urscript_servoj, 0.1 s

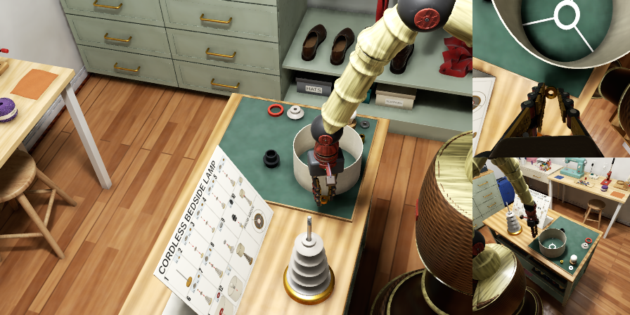R joints -1 8 51 100 0 20 73, 464 6 87, 0 0 -100, -95 -31 0, 23. Torso joints 307. Base. Camera 385 994 1383, 21 -63 -75, -97 -21 -9
servoj([-0.0142, 0.1382, 0.8938, 1.7491, -0.0065, 0.3557, 1.2797])
rq_move(210)
set_torso([0.307])
set_base([0.000, 0.000, 0.0000])

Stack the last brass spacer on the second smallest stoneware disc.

servoj([-0.0867, 0.0401, 0.8266, 1.8015, 0.0028, 0.4778, 1.3438])
rq_move(219)
set_base([0.000, 0.000, -0.0001])
